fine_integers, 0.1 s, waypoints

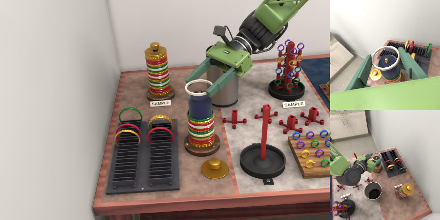R 926 -43 1040, 22 91 -34, 97 -23 0, 68. Base. Camera 464 584 1515, 56 -60 -57, -77 -63 -10
92628,-4283,104031,-16620,-13067,-11620,6844,0,0,0

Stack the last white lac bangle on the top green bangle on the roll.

92541,-4232,101448,-16620,-13079,-11617,6550,10,15,-1
